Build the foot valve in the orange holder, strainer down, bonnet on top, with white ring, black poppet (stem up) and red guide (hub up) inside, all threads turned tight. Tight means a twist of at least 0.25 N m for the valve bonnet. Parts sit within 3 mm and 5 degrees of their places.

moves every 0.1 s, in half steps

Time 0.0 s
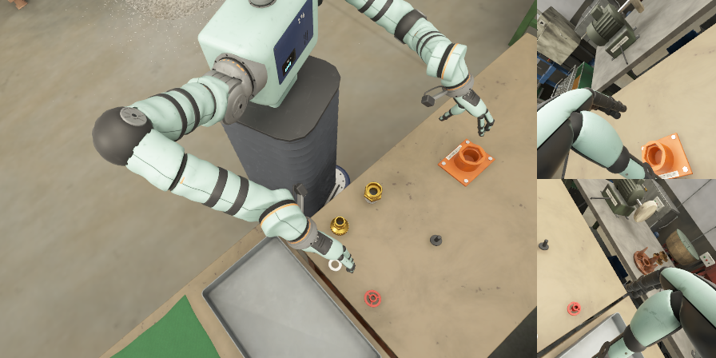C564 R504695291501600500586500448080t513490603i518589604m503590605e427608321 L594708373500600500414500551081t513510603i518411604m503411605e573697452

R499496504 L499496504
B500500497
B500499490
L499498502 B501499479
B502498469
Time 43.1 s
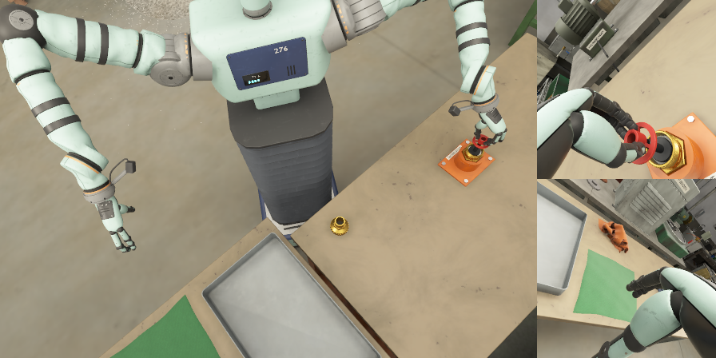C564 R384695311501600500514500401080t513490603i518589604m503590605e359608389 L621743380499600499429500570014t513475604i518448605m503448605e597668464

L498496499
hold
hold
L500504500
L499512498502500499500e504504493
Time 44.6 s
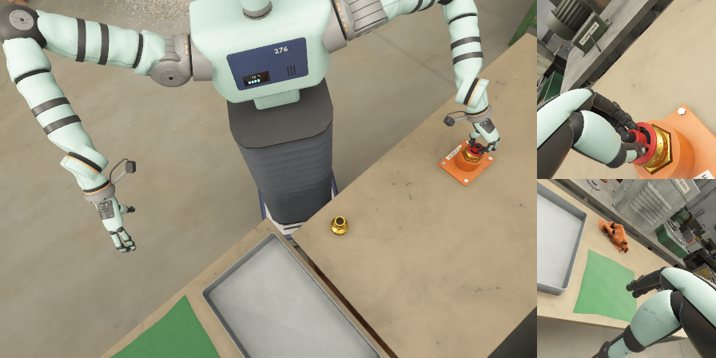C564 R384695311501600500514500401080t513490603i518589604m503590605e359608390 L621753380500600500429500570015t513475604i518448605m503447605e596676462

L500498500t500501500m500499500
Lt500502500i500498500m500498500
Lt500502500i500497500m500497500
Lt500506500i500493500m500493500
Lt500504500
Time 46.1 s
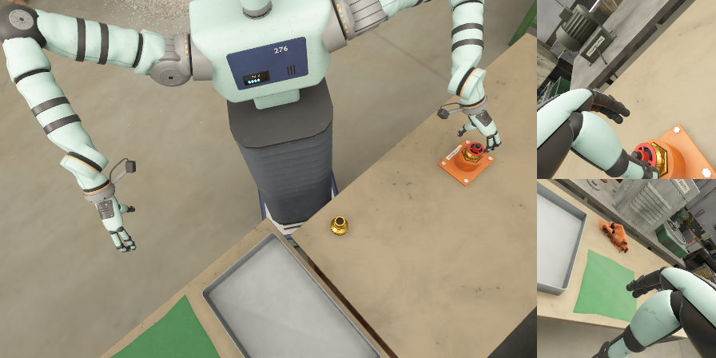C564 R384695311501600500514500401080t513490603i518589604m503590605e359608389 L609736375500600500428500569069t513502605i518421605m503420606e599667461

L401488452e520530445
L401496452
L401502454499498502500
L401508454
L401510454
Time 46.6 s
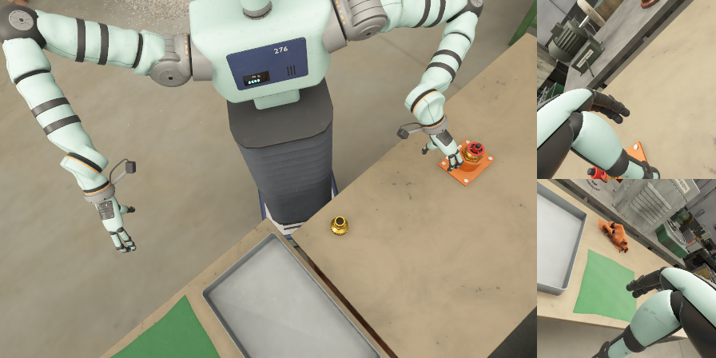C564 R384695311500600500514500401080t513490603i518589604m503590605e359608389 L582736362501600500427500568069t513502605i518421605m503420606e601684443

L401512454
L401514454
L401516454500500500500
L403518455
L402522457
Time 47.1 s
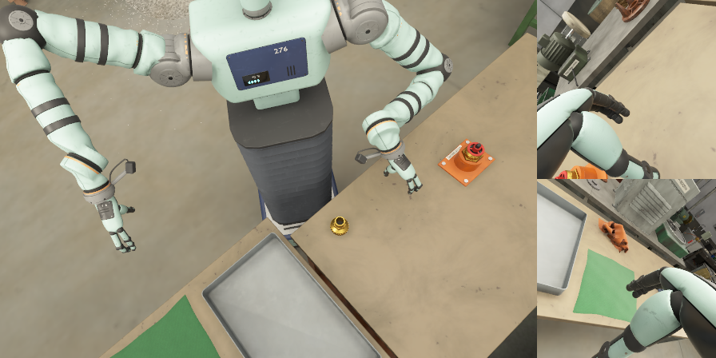C564 R384695311500600500514500401080t513490603i518589604m503590605e359608389 L554741348501600500427500568069t513502605i518420605m503420606e584713420

L404524457e415558433
L406524458e421542437
L406528458e421534441
L406532458e425522443
L415532463e436512448
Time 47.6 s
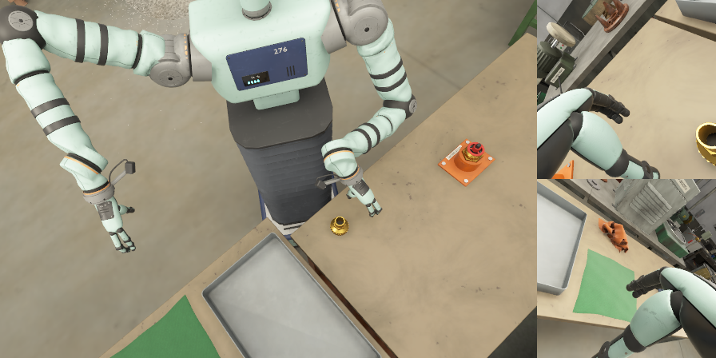C564 R384695311501600500514500401080t513490603i518589604m503590605e359608389 L530748337501600501427500568069t513502605i518420605m503420606e561725403

L430530469e452504457
L450528479498498501500e468500468
L470524487
L487518494
hold
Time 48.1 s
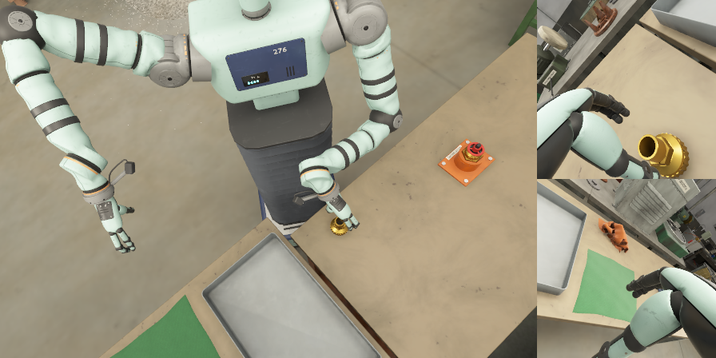C564 R384695310501600500514500401080t513490603i518589604m503590605e359608389 L514757330501600500426501568069t513502605i518420605m503420606e552725395

hold
hold
L501498502
hold
hold
L503498505
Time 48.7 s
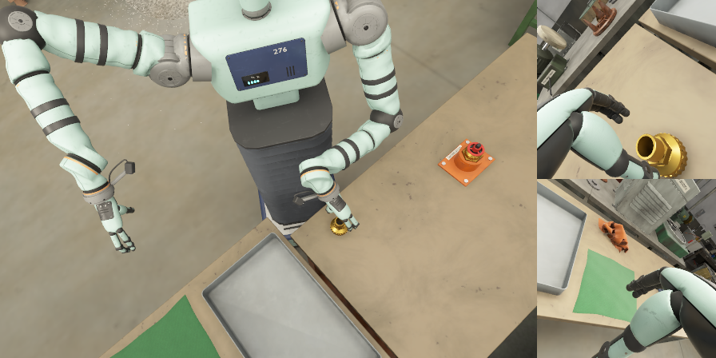C564 R384695310501600500514500401080t513490603i518589604m503590605e359608389 L514757330501600500426501568069t513502605i518420605m503420606e553725395

L505498506
hold
hold
hold
L499512502
L499528504501500502500
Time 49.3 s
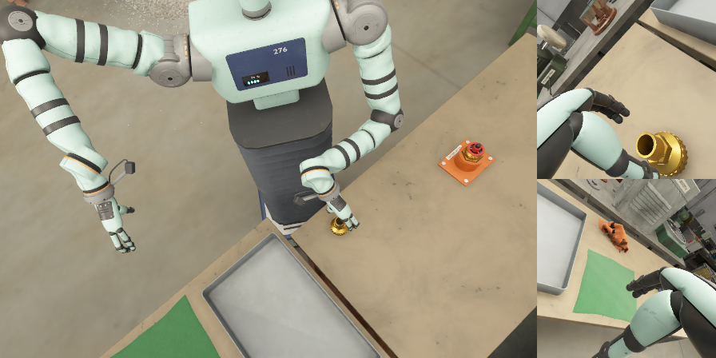C564 R384695310501600500514500401080t513490603i518589604m503590605e359608389 L515759330501600500426501568069t513502605i518420605m503420606e553725395

L499540504
L499548504e511492491
L501550502e512490489
L503546503e509494492
L501534502
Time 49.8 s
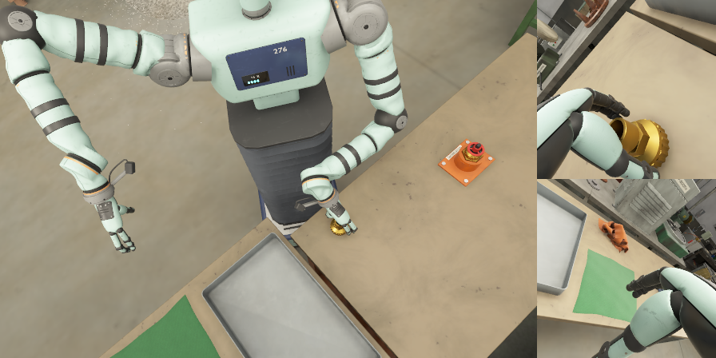C564 R384695310501600500514500401080t513490603i518589604m503590605e359608389 L514772330500600500426500568069t513502605i518420605m503420606e555723393

L501520502t500498500i500502500m500502500
L501510502t500492500i500508500m500508500
L501504502t500488500i500511500m500511500
Lt500489500i500511500m500511500
Lt500497500i500501500m500500499
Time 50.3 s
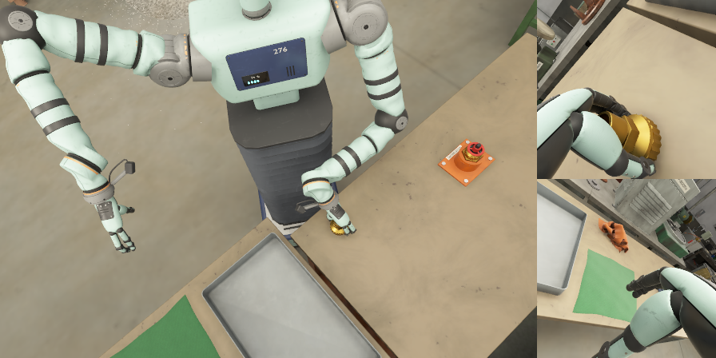C564 R384695310501600500514500401080t513490603i518589604m503590605e359608389 L514776330500600500426500568053t513494605i518429606m503428606e555723393

Lt501482499i499510500m500504499
Lt502466493i499520497m500510498
Lt503459489i499526495m500514498
hold
L502496501t504458486i499530492m501518496
L502486501
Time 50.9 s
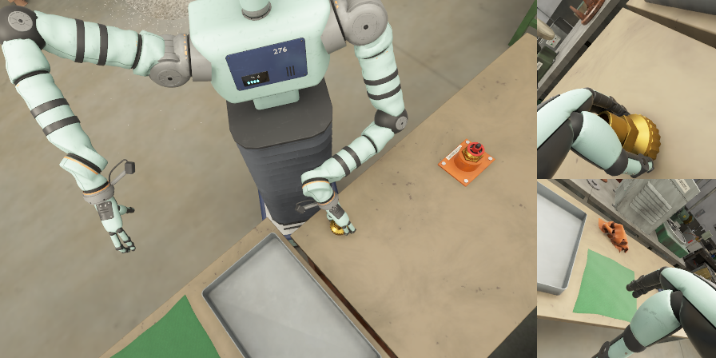C564 R384695310501600500514500401080t513490603i518589604m503590605e359608389 L514776330500600500426500568049t512491605i518430606m503428605e555723393

L503472503t504460487i499528493
L510454507t503464490i500524495m500515497
L523440513500498500500t502470493i500520496m500512498e516502517
L547434524t502475495i500517497m500510498e533498529
L570434533t501480497i499514498m500508499
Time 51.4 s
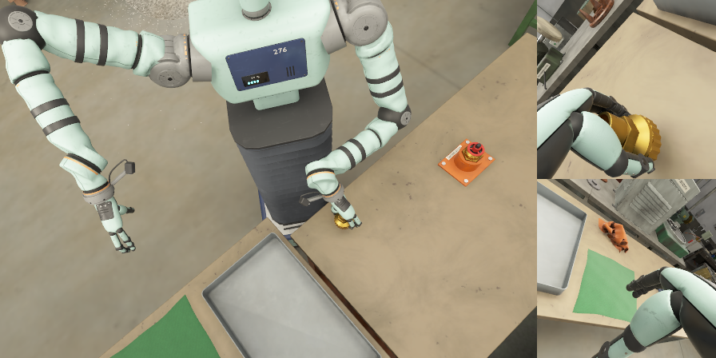C564 R384695310501600500514500401080t513490603i518589604m503590605e359608390 L519763333499600500426499567050t513492605i518430605m503428605e560724398

L584442539t501482498i499512499
L592452542501498498500e568480553
L595460545t501476496i500515498m501509498e577466552
L597464545t502466492i500521496m501512498e582454555
L597468545t503459488i500526494m501515497e583442558
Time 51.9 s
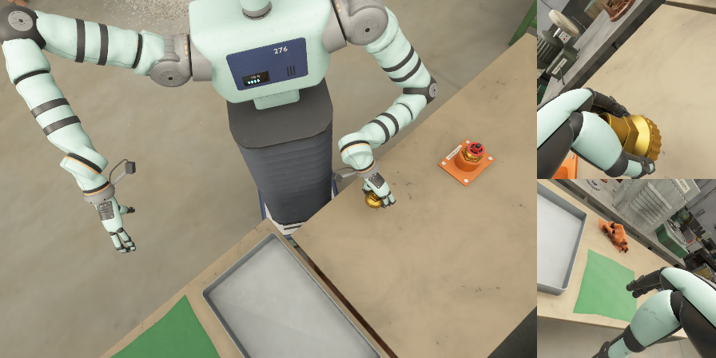C564 R384695310501600500514500401080t513490603i518589604m503590605e359608389 L544751344499600500426499567050t513493605i518431605m504429605e579716413

L597472545500498500500t504457486i499527493m500516496e583430560
L599476548t503458487e579416563
L599476548501498498500t503461489i499525495m500515497e573402563
L599478548t503466491i499522495m500513497e563390562
L599480548t502471494i499518497m500511498e551380561
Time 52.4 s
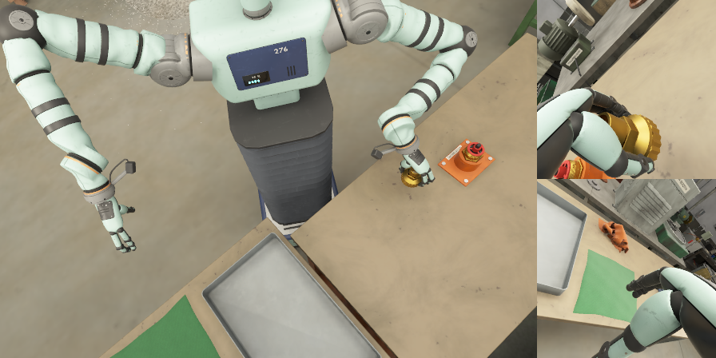C564 R385695311501600500514500401080t513490603i518589604m503590605e359608389 L571745357500600500425500566049t513492605i518431605m503429605e600691430

L599482548501498498500t501477496i499514498m500509499e539374553
L599482546t501480497i500512499m501508499e527368541
L597484545500498500500t501482498i500511499m501507499e517362526
L595486545500498500500t501481498e505366504
L593488544499498498500t501474495i499516497m500510498e496374484
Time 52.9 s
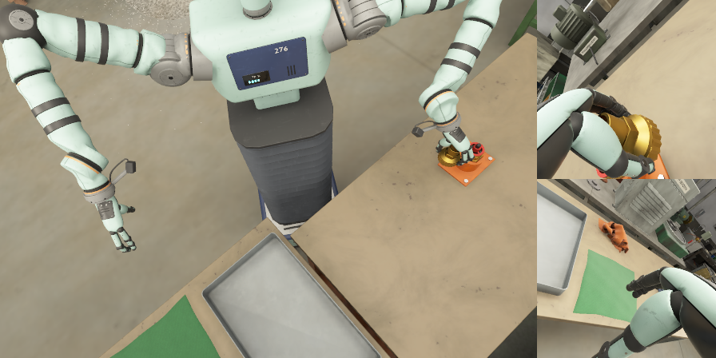C564 R385695311501600500514500401080t513490603i518589604m503590605e359608389 L598742370500600500424500565051t513493604i518430605m504428606e607654440

L590490541t502465492i499522496m500513498e488370440
L575496535t503460488i499526494m500515496
L564498531502498501500
L550502527i499526494m500516496
L537504521t503462489i499525494m500515497
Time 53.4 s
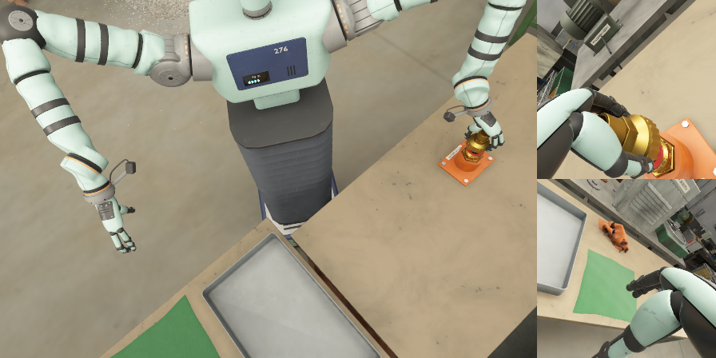C564 R384695310501600500514500401080t513490603i518589604m503590605e359608389 L618742379500600500423500564049t512492604i518431605m503429605e604632425

L521502514t503466491i499523495m501514497
Lt502470494i500520497m501512498
L499496502t502475496i500516498m501510499
Lt501478497i500514499m500509499
Lt501481498i500513499m500509499
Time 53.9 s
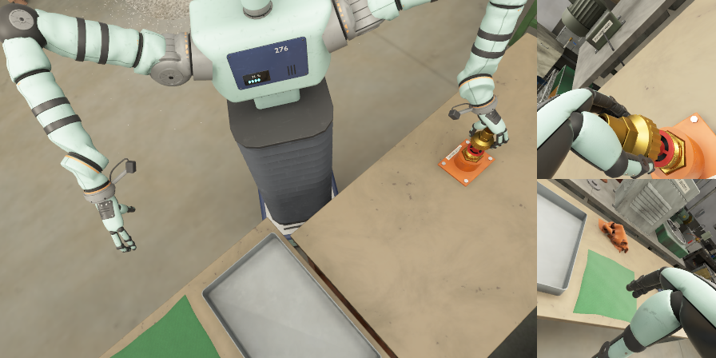C564 R385695311500600500514500401080t513490603i518589604m503590605e359608389 L621743380500600500423500564050t512492605i518430605m503429606e604633426

L496502499t501480497
L496512499t502473495i499516497m500511498e508538542
L500522500t503464491i499522495m500513497e511562562
L502530501t503460488i499525494m500515496
L498530499500500500500
